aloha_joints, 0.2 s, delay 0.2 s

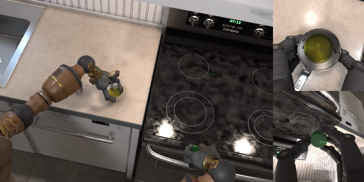R joints 45 -11 75 23 -98 -156, 712 -18 231, 26 54 -80, -96 22 -16, 32, tips 0 -24 145, 23 10 146, 0 25 145, -23 9 146. L joints 27 32 62 52 -73 37, 657 460 33, 41 -29 -86, -58 -82 0, 68, tips 0 45 145, 23 -37 146, 0 -42 147, -23 -36 146. Torso joints 907. Camera 231 -220 1306, 34 42 -84, 83 -55 7
[0.465, 0.563, 1.086, 0.911, -1.282, 0.651, 0.54, 0.000, 0.045, 0.145, 0.023, -0.037, 0.146, 0.000, -0.042, 0.147, -0.023, -0.036, 0.146, 0.780, -0.193, 1.302, 0.404, -1.714, -2.726, 0.25, 0.000, -0.024, 0.145, 0.023, 0.010, 0.146, 0.000, 0.025, 0.145, -0.023, 0.009, 0.146, 0.907]

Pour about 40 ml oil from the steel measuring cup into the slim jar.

[0.461, 0.573, 1.113, 0.917, -1.299, 0.667, 0.42, 0.000, 0.010, 0.137, 0.023, -0.016, 0.142, 0.000, -0.023, 0.144, -0.023, -0.015, 0.142, 0.776, -0.191, 1.308, 0.405, -1.715, -2.725, 0.14, 0.000, 0.003, 0.134, 0.023, -0.003, 0.140, 0.000, 0.004, 0.137, -0.023, -0.002, 0.140, 0.907]
